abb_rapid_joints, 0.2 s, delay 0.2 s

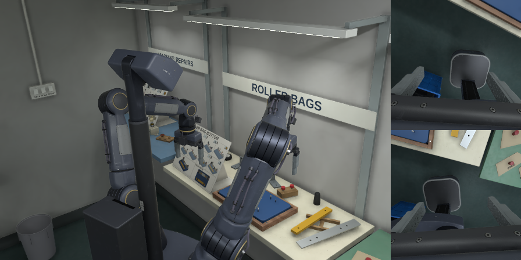R joints -2 6 15 92 -21 89 19, 391 -213 406, 0 0 -100, 0 -100 0, 110. L joints -12 15 -1 97 -20 72 18, 433 205 314, 0 0 -100, 0 -100 0, 110. Torso joints 589. Base. Camera -672 -682 1030, 73 56 -38, 59 -81 -6
T_ROB_R: MoveAbsJ [-2.4,6.0,15.1,91.9,-20.6,88.8,19.2], vmax, fine, tool0;
T_ROB_R: g_MoveTo 110.0;
T_ROB_L: MoveAbsJ [-11.5,15.4,-0.7,97.2,-20.5,72.5,17.9], vmax, fine, tool0;
T_ROB_L: g_MoveTo 110.0;
Set_torso [588.8];
Set_base [0.0,0.0,0.0];

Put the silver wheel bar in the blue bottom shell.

T_ROB_R: MoveAbsJ [-2.4,6.2,15.1,91.7,-20.7,88.8,19.2], vmax, fine, tool0;
T_ROB_L: MoveAbsJ [-11.5,15.6,-0.8,97.0,-20.4,72.5,17.8], vmax, fine, tool0;
Set_base [21.4,16.0,-1.3];
